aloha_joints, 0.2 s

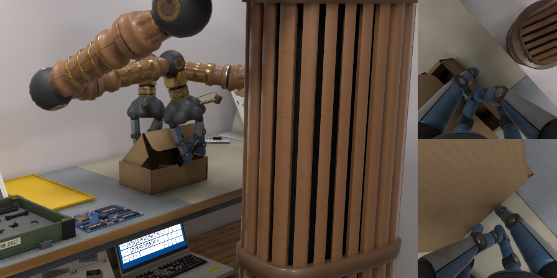R joints 13 58 -67 68 61 -99 32, 738 9 893, -16 9 -98, 96 27 -13, 0, tips 0 28 160, 32 3 190, -1 36 190, -29 2 188. L joints 32 63 -94 113 70 -84 96, 526 -51 926, -9 -24 -97, -95 -26 15, 0, tips 0 -23 161, 32 -5 189, -1 -27 187, -32 -4 190. Torso joints 399. Base. Camera -1118 915 1412, 83 -51 -23, -52 -85 1
[0.563, 1.091, -1.637, 1.972, 1.228, -1.469, 1.678, 0.00, 0.000, -0.023, 0.161, 0.032, -0.005, 0.189, -0.001, -0.027, 0.187, -0.032, -0.004, 0.190, 0.227, 1.009, -1.161, 1.191, 1.071, -1.727, 0.563, 0.00, 0.000, 0.028, 0.160, 0.032, 0.003, 0.190, -0.001, 0.036, 0.190, -0.029, 0.002, 0.188, 0.399, 0.000, 0.000, 0.000]

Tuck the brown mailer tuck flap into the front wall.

[0.563, 1.090, -1.638, 1.969, 1.229, -1.468, 1.675, 0.00, 0.000, -0.025, 0.159, 0.033, -0.006, 0.190, -0.001, -0.021, 0.185, -0.032, -0.004, 0.190, 0.223, 1.043, -1.207, 1.247, 1.061, -1.788, 0.661, 0.00, 0.000, 0.028, 0.160, 0.032, 0.002, 0.190, -0.001, 0.034, 0.190, -0.029, 0.002, 0.189, 0.400, 0.000, 0.000, 0.000]
